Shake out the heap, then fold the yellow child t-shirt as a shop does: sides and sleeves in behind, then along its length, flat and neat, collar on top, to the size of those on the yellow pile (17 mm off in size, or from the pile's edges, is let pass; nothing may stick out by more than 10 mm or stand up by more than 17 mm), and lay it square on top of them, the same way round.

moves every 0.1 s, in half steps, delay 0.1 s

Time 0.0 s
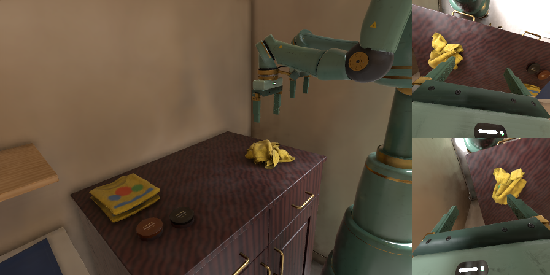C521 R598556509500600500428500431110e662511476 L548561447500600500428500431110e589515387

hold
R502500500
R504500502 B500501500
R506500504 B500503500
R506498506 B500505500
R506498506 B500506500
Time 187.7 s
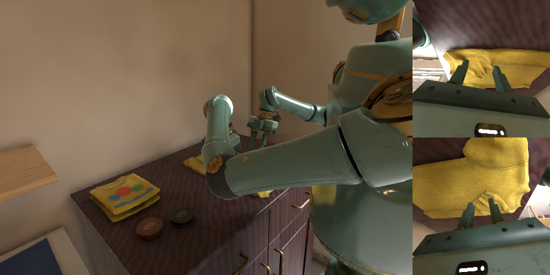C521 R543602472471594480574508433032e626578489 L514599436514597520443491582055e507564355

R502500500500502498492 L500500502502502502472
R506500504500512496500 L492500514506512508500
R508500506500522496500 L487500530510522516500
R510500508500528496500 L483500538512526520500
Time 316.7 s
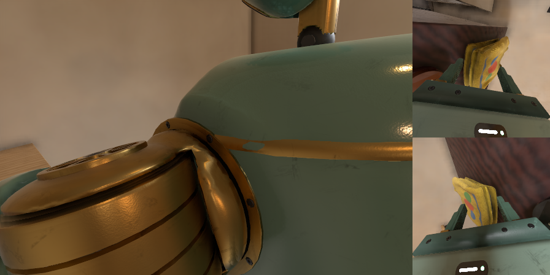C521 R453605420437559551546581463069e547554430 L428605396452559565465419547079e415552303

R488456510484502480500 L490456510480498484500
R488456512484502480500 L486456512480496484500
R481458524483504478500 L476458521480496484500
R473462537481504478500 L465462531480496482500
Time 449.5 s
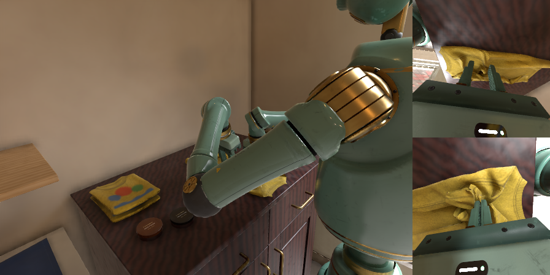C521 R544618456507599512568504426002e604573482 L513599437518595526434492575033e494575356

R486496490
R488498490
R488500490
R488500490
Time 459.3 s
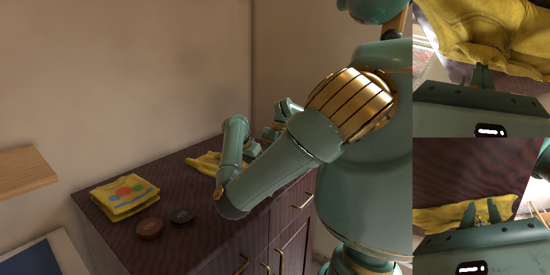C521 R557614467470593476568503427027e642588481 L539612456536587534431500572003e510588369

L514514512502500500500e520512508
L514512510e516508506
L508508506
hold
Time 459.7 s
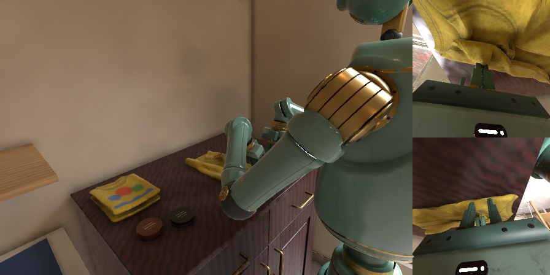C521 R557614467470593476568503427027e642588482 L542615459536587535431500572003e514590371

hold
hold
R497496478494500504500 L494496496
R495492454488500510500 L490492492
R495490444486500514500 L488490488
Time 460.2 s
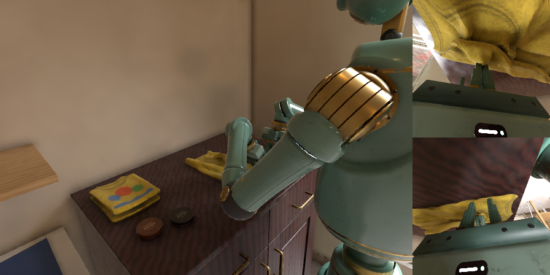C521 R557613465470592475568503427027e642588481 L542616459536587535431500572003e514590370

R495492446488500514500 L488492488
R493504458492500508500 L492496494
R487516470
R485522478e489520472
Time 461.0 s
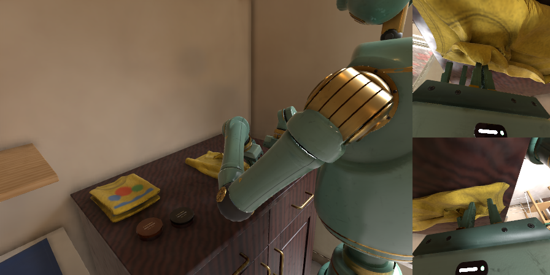C521 R553617451462587467568502427027e642596471 L540614457536586535431500572003e512590369

R506512506
R508510506
R508510506
R506508506
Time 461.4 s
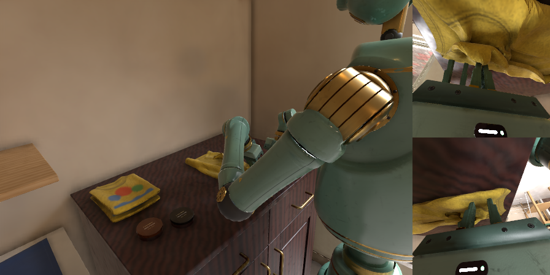C521 R555620452462587467568502427027e644596470 L540614457536586535431500572003e512590369

R506508506
R506508504
R506506504
R504502504
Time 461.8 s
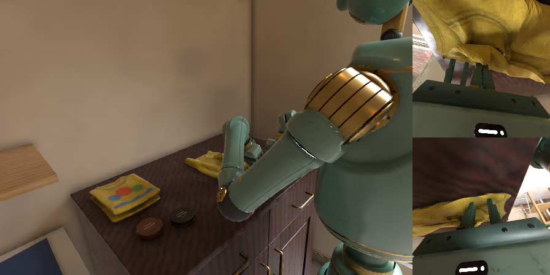C521 R556622453462586467568502427027e646596470 L540614457536586535431500572003e512590369

hold
hold
hold
L492498494502500498500
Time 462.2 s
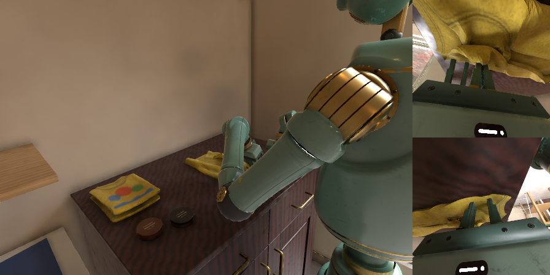C521 R556622454462587467568502427027e647596470 L540614457536586535431500572003e512590369

L486498488504500496500
R500500498 L484500486506500494500
L484500486506500494500
L484500486506500494500
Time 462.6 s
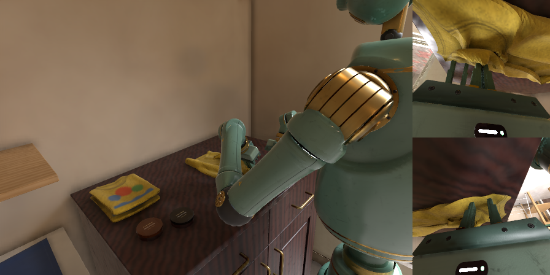C521 R556622454462587467568503427027e647596470 L537614455539584538431500572003e511590366

L484500486506500494500
L484504488504500494500
L484506488504500496500
L484510488504500496500
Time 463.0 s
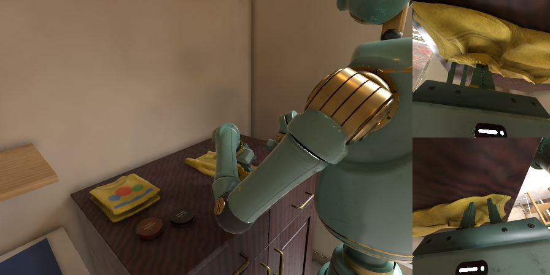C521 R556622454462586467568503427027e647596470 L534614452542581540431500572003e511591361

L486510488504500496500
L484508488504500496500
L486508488504500496500
hold
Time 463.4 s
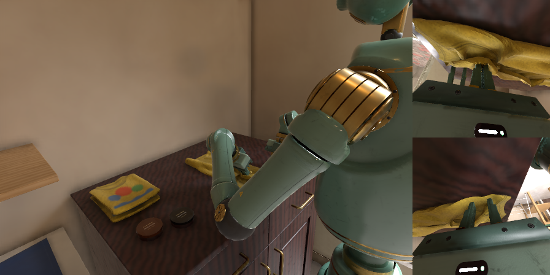C521 R556622454462586467568503427027e647596470 L531616450544579542431500572003e511592356

L496502498502500498500
hold
hold
hold
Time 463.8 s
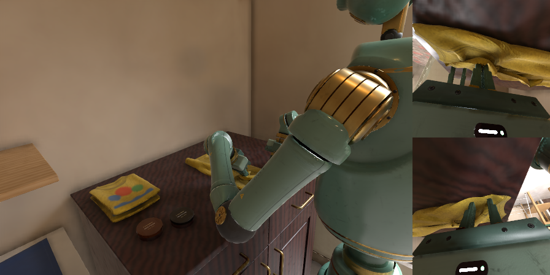C521 R556622454462586467568503427027e647596470 L529617449546577544431500572003e511592355

L500504498
L500508498e510506498
L500510498
L498508498
L498506498
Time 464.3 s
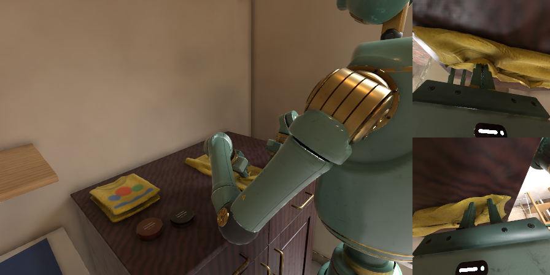C521 R556622454462587467568503427027e647596470 L529619449546577544431500572003e512593355

hold
hold
hold
L500498500500500500536
hold
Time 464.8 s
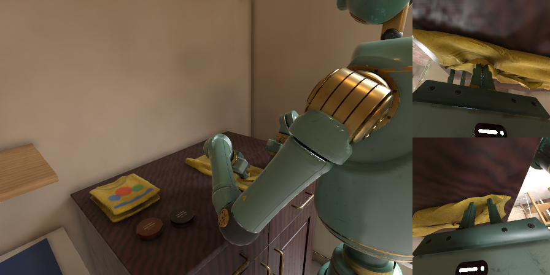C521 R556622454462586467568503427027e647596470 L529620449546577544431500572003e512593354

hold
hold
L498500496
L494500492
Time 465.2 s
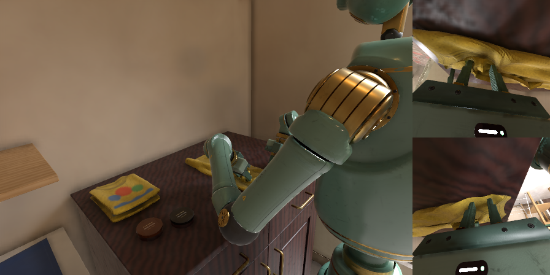C521 R556622454462587467568502427027e647596470 L529619449546577544431500572039e512593354

L490492490
L490482490
L490474492
L492472494
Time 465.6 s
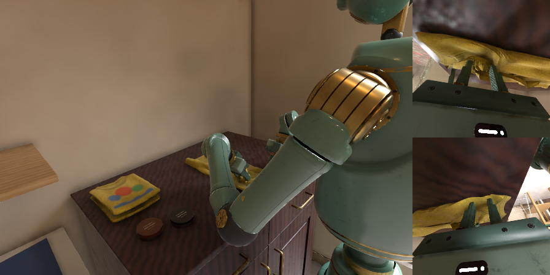C521 R556622454462587467568503427027e647596470 L527618447546577544431500572039e511592353

L496470500496502506500
L502468506488504514500
L506466512485506522500
L506464514483508524500
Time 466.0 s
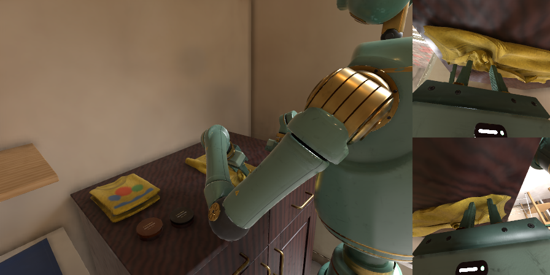C521 R556622454462587467568503427027e647596470 L526612447543581540432499573039e506589355

L506464514481508524500
L506464514481508524500
L504472510486506520500e485464552
L502484504492502510500e495484526
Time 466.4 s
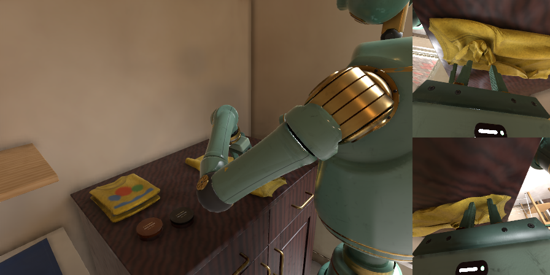C521 R556622454462587467568503427027e647596470 L528605450529592527436498577039e500579368

hold
L500498498500500500500
hold
hold
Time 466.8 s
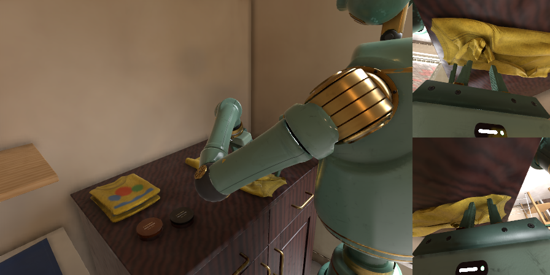C521 R556622454462587467568503427027e647596470 L528603451525594524437497577039e499577371

hold
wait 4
R502498500492500508500 L518508518492498508516
R502498500484500518500 L537516533482494516500
R504500502479500523500 L547520543478494521500
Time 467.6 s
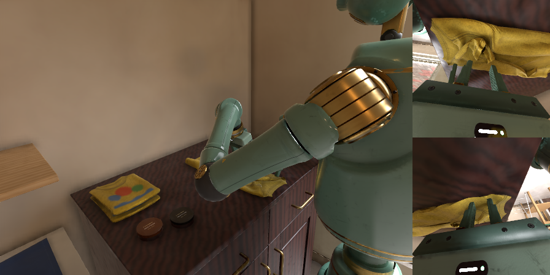C521 R556622454460585466568502427027e648596470 L529603452523595522436497577043e500576373

R502498502480500520500 L543518539480494518500
R500498500488500512500 L527512521488496512500
L508502506
hold
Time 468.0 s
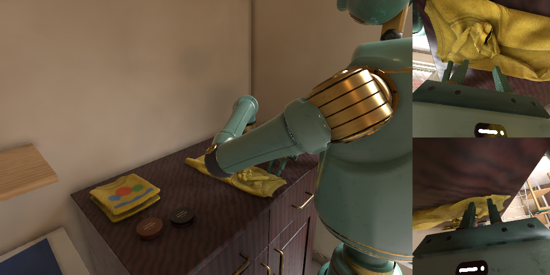C521 R557622454450574456568502427027e654598466 L537607459510599510433500575055e505571388

hold
hold
hold
hold
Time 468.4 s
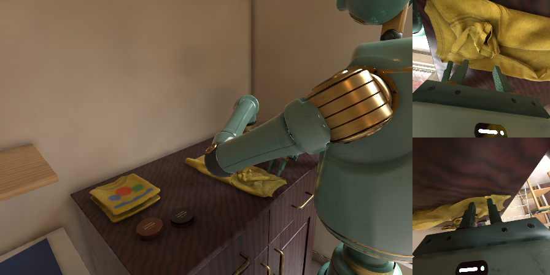C521 R557622454450574456568502427027e654598466 L537607459510599510433499575055e505571388

hold
L504510506498500502473
L506522514496500504500
L506528518494500506500
L504526516494500506500
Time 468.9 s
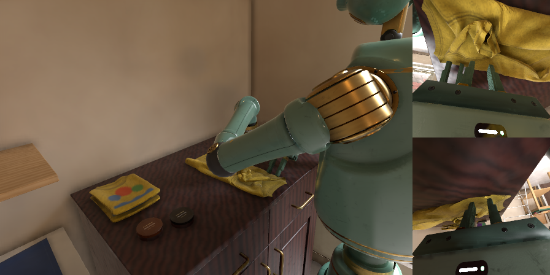C521 R557622454450574456568502427027e654598466 L538609461509599508433500575028e507571390

L502524508e520512508
L502524502
L500524498500500502500
L500524500
